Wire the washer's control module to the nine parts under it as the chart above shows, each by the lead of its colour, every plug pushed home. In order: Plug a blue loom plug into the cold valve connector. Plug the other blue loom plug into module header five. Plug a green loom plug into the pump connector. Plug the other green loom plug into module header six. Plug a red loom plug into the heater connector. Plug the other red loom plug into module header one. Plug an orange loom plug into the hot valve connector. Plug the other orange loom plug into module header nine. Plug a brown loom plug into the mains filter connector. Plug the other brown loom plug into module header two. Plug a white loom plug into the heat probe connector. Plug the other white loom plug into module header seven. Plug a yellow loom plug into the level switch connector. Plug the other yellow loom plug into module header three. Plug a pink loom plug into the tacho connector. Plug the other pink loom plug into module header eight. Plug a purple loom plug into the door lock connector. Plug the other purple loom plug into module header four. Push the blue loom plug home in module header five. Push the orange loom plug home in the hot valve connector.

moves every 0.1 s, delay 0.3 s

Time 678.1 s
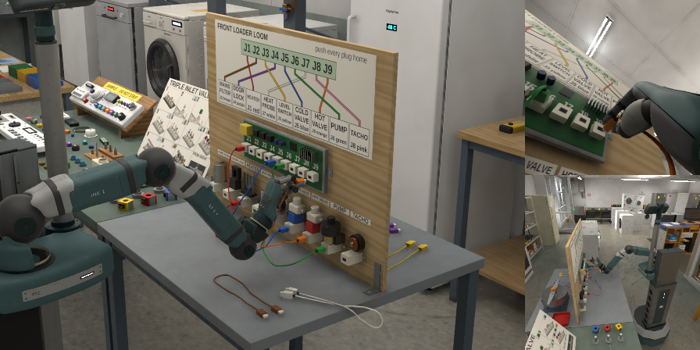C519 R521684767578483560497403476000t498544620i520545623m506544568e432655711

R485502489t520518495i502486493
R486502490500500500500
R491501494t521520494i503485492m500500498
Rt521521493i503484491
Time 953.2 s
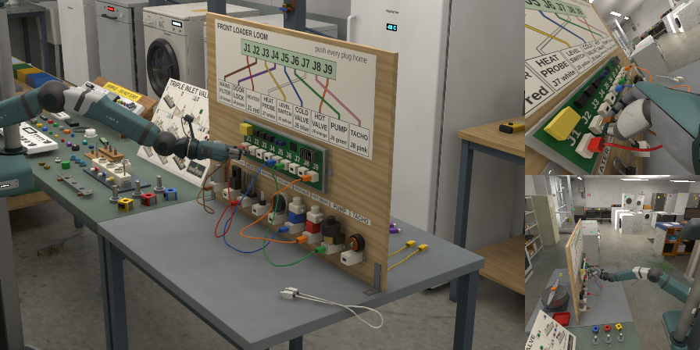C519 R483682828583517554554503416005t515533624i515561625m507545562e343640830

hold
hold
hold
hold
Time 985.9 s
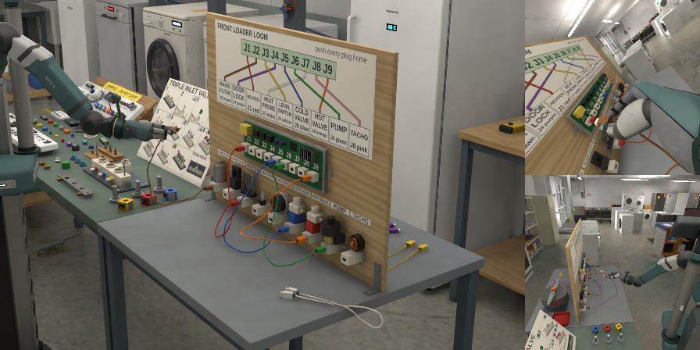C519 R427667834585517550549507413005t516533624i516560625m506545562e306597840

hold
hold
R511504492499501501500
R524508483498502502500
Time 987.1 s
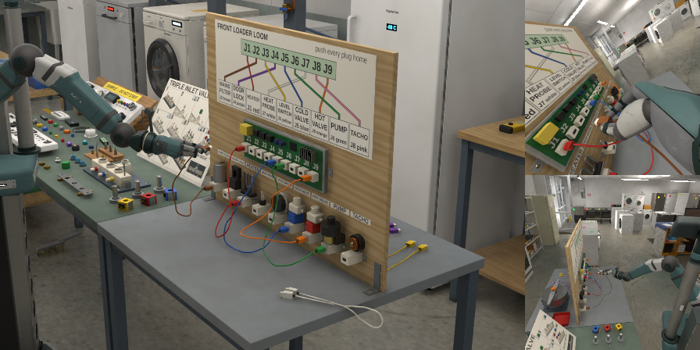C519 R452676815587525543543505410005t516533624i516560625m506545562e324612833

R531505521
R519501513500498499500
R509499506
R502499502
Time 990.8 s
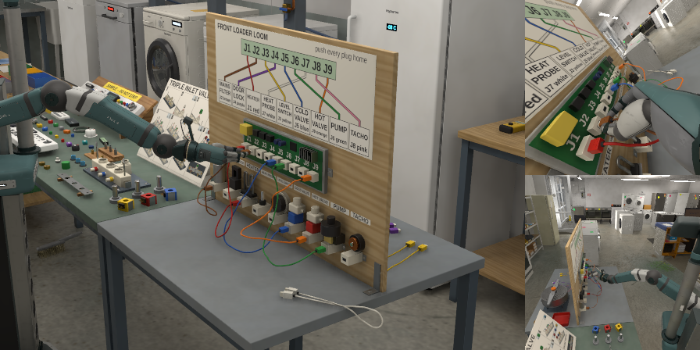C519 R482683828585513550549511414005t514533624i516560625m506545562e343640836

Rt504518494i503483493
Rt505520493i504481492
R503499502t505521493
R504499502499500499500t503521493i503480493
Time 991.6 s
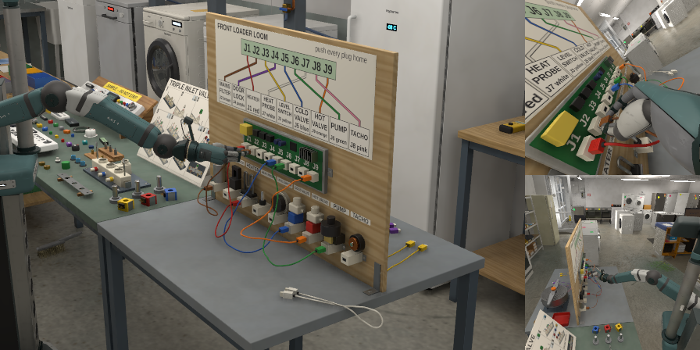C519 R483683828585513550550510414004t514533624i517560625m506545562e343640836

hold
hold
hold
R504501503499500499500t505524491i505476489m500500501
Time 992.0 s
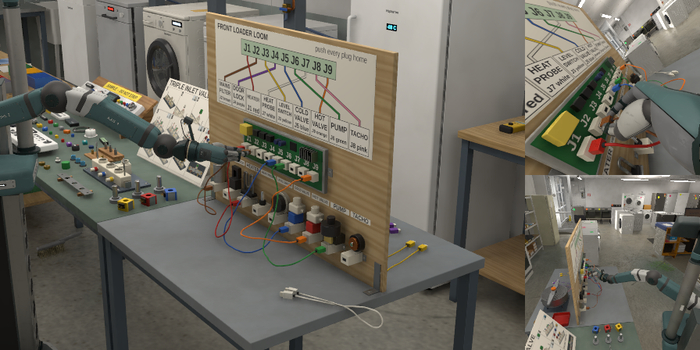C519 R483682828585513550550509414004t513534624i515560626m506545562e343641836

R504501503498500499500t505528489i505472487
R504501503498499499500t505528488
R505501504498499499500
Ri505472487
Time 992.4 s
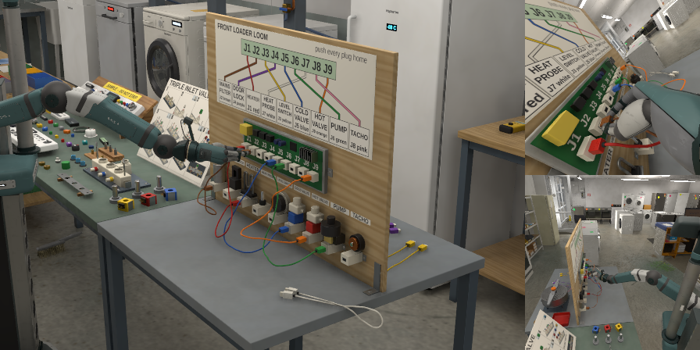C519 R483682828585513550550508414004t513534624i515560625m506545562e344641836

R505500504499499499500
R506500505
hold
hold
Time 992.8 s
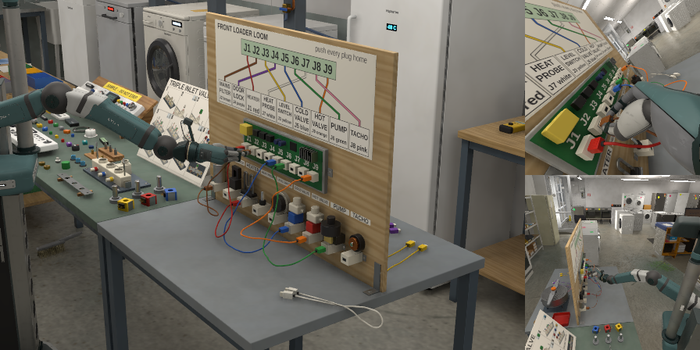C519 R483683828585513550550506414003t513534624i516560625m506545563e344641836

hold
hold
R506500505499499499500
Rt506534484i507466482
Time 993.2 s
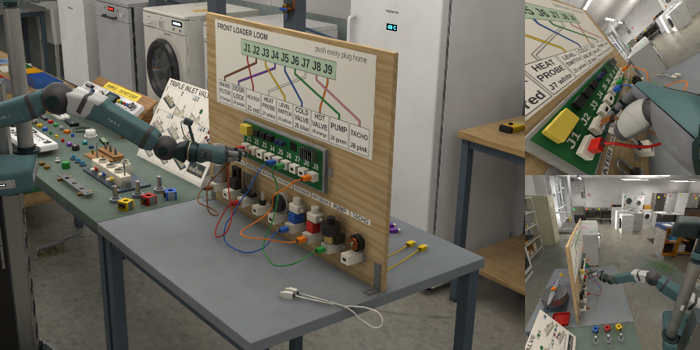C519 R483683828585513551550505414003t513534623i515560625m506545563e344642836

R506500505499499499500t507535483i508464481
R507501506
R508501506499499499500
Rt507535482i508464480
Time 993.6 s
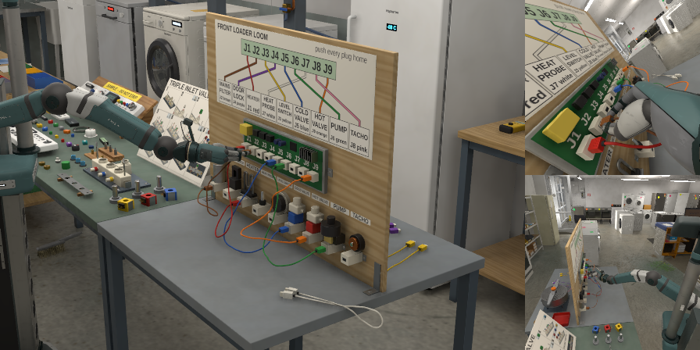C519 R483683828585513551550504414003t513535623i516560625m506545563e344642836

R508501507
R509501507
hold
hold
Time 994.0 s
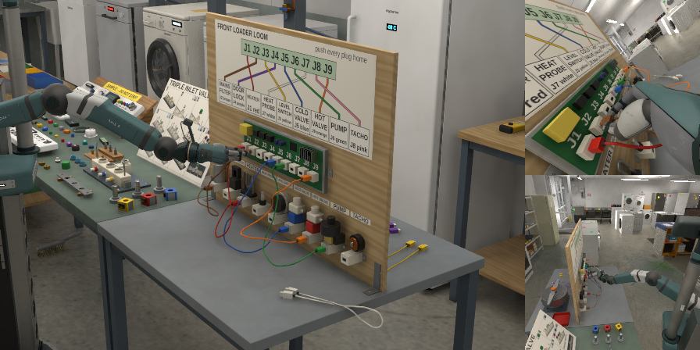C519 R483682828585512551551503414003t513535623i515561625m506545563e344643836

hold
hold
Rt508541477i509458474
R508502507t508542476i510457473
Ri510457472
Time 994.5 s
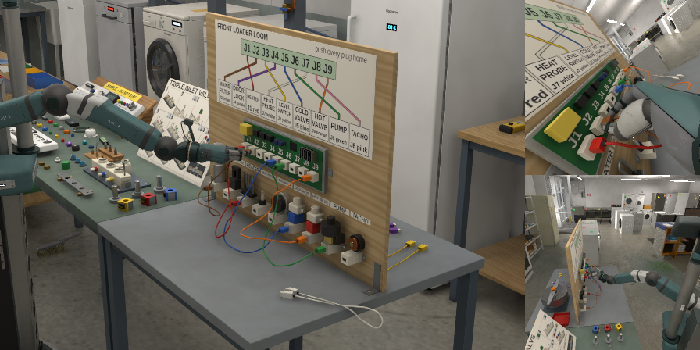C519 R484682829585512551551503414003t513535623i516561625m506545563e344643836

R509502508499499499500
R510502508t509542476
R510502508
R510502508
R510502509
hold
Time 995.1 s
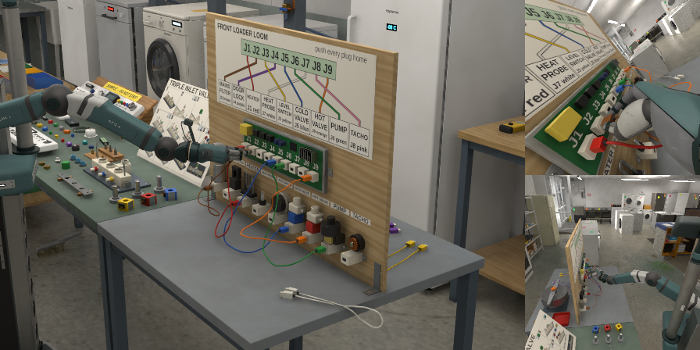C519 R484682829585512551551502414002t513536623i515561625m506545563e345643836

R510503508
hold
hold
hold
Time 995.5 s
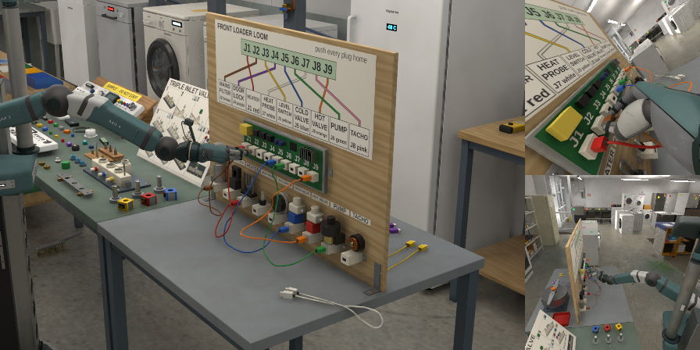C519 R484682829585512551551502414002t513536623i515562625m506545563e345644837

hold
R508503507t509545471i511452467
Rt510546470i512452466
R507504506i512451466
R507504506
R508504506499499500500
R509503507
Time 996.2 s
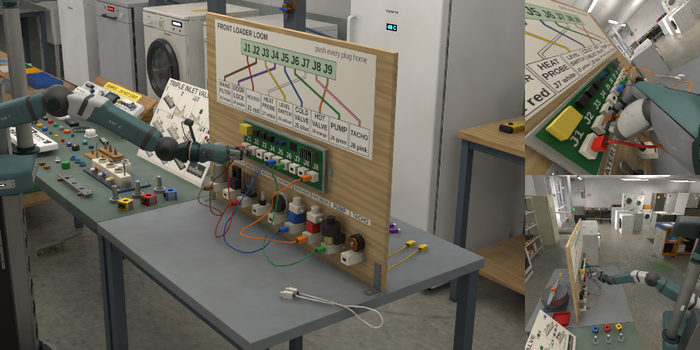C519 R484682829585512551551502414001t513538622i515563625m506545563e345644837

R510503507
R510503507
R511504507
R509503506
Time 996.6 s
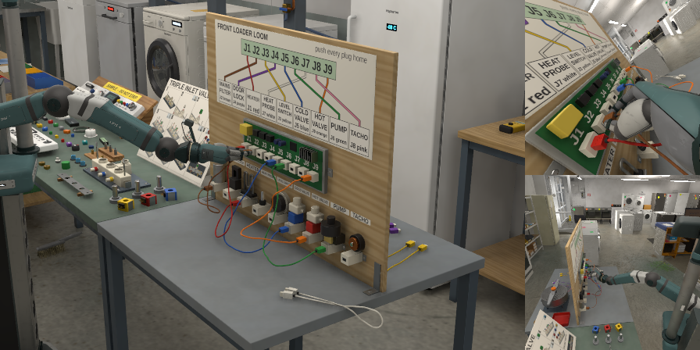C519 R484683830585512551551501414000t513541621i515566625m506545563e345644837

R509503505
hold
hold
hold
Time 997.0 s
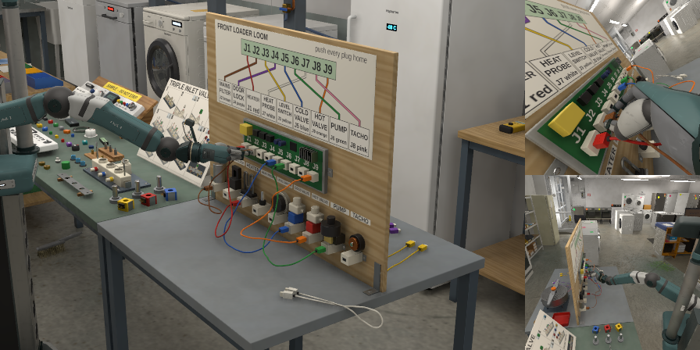C519 R485683831585512551552501414000t513541621i515566625m506545563e345645837

R507503503t508537477i511451471
R504503501t507532483i509456477m500500499
R502503500t505526488i507462483
R501503500t505522490i506466486
Rt503516494i504474491m500500502
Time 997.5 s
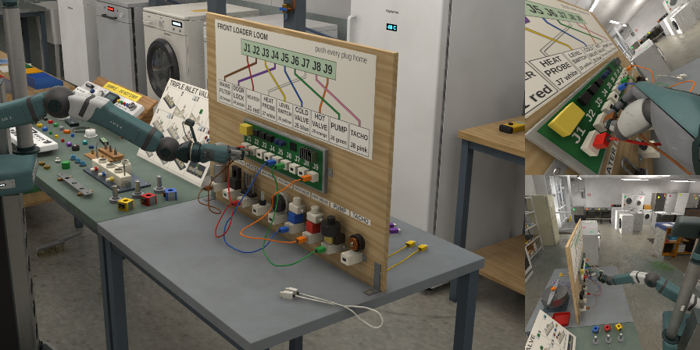C519 R485683831585512551552501414000t513540621i515565625m506545563e345645837

R501502502499500500500t502503499i501490497m500499504
Rt501492501i500501499m500498507
Rt501491501i500502499m500499510
Rt500491501i499502499m500500510
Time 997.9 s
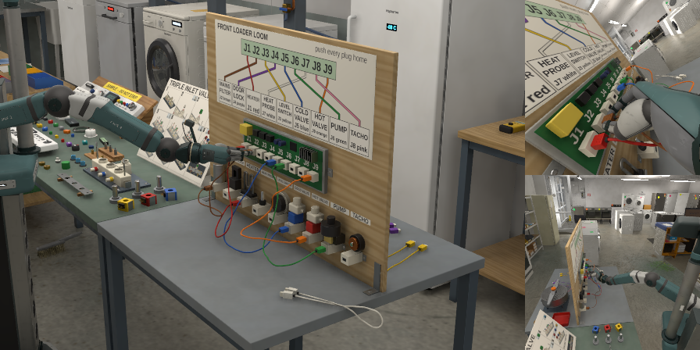C519 R485683830585512551551501414002t514537623i516563626m506545563e345644837

Rt500491501i499502500m500501508
Rt499490501i499500500m500501506
Rt499490502m499501505
Rt499489502i500499500
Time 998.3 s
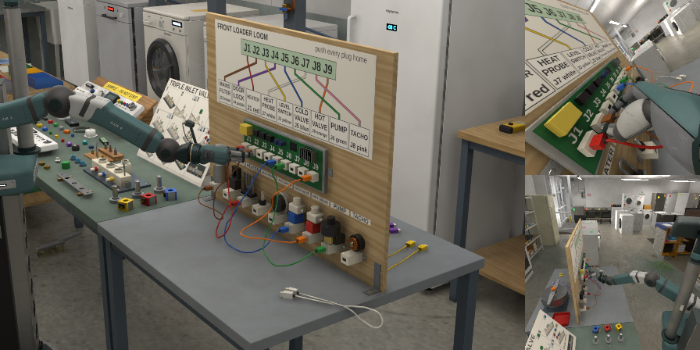C519 R485683830585512551551500414006t516533623i516566625m507543571e345644837

Rt499488502
Rt500488502
Rt500487502
R501500501m500501501
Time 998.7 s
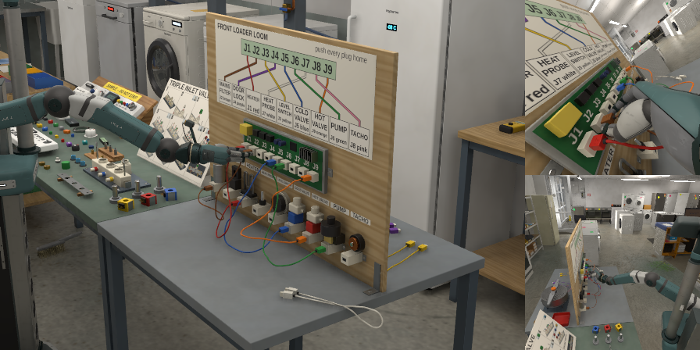C519 R485683830585512551551500414008t515532624i515566625m506543576e345644837

R500500499t500486501
R500499497t500486501m500501500
R500499496
Rt501488501m500501500
R499499499500500500500m500501499
Rt501491501
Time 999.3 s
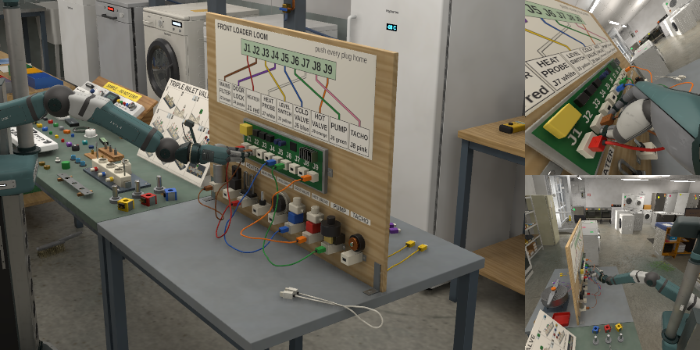C519 R485683829585512551551500414012t514528624i515566625m506543576e345644837

hold
Rt501499501i500496500
Rt500504500m500499500
Rt500506500i500495500
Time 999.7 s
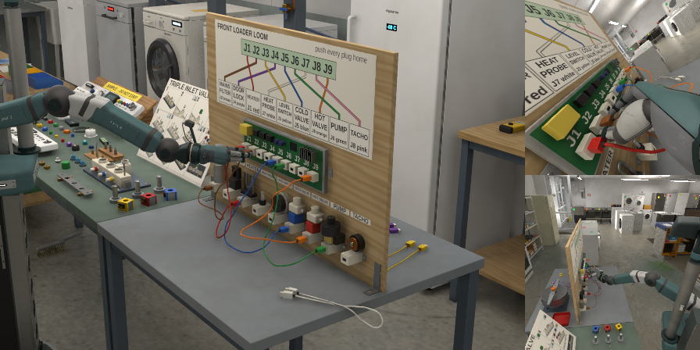C519 R485683829585513551551500414015t515525624i515566625m506544574e345644836

Rt500506500i500497500
Rt500505500i500500499
Rt500505500i500501500
Rt501504499i501495499
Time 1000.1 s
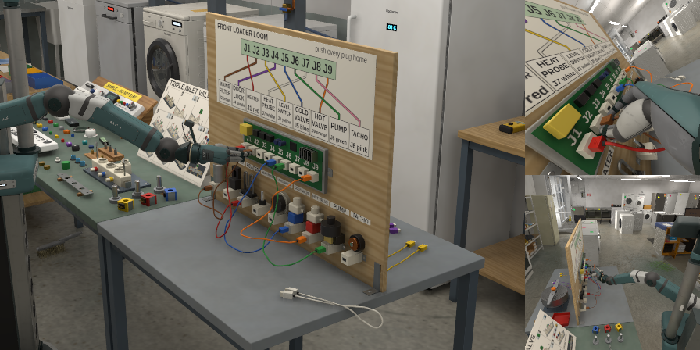C519 R484683829585513551551500414010t515528625i515563626m506543574e345644836

Rt502515495i503484495m500500498
Rt503526489i505473489m500500497
Rt504530487i506469486m500500497
Rm500500497
Ri506471486m500500497
